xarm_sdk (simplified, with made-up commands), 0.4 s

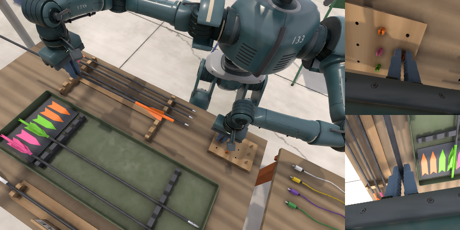R 292 -606 1019, 0 1 -100, 95 -30 0, 7. L 338 -62 841, 0 0 -100, -30 -95 0, 7. Base. Camera 664 -260 1517, -50 -1 -87, -17 98 9
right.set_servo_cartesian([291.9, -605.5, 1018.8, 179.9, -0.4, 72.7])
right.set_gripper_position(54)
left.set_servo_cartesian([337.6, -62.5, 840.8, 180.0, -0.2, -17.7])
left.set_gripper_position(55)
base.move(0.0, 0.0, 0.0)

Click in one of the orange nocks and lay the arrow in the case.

right.set_servo_cartesian([291.8, -605.6, 1019.1, 179.9, -0.4, 72.7])
right.set_gripper_position(0)
left.set_servo_cartesian([337.6, -62.5, 858.4, 180.0, -0.2, -17.2])
left.set_gripper_position(0)
base.move(0.1, 0.1, 0.0)
